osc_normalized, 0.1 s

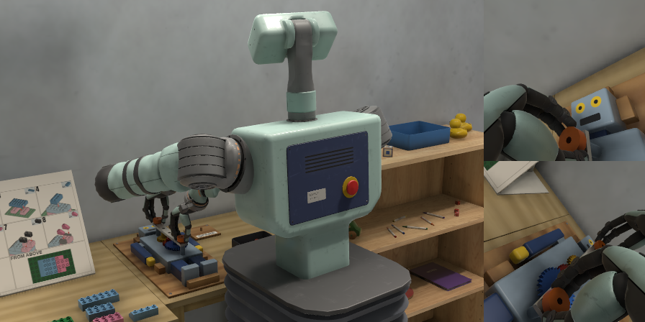R 395 112 100, 0 1 -100, 99 15 0, 21, tips 12 22 104, 20 55 105, 6 56 105. L 561 101 101, 0 -1 -100, -91 -41 0, 24, tips 13 -21 104, 20 -58 105, 5 -58 105. Base. Camera -1023 862 754, 80 -54 -27, -56 -83 -2

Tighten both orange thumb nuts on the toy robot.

[0.000, 0.000, 0.000, 0.004, 0.004, 0.017, 0.44, 0.000, 0.000, 0.000, 0.000, 0.000, 0.000, 0.000, 0.000, 0.000, 0.001, -0.002, 0.001, 0.000, -0.001, -0.016, 0.62, 0.003, -0.049, -0.012, -0.001, 0.020, -0.006, 0.000, 0.028, -0.008, 0.000, 0.000, 0.000]
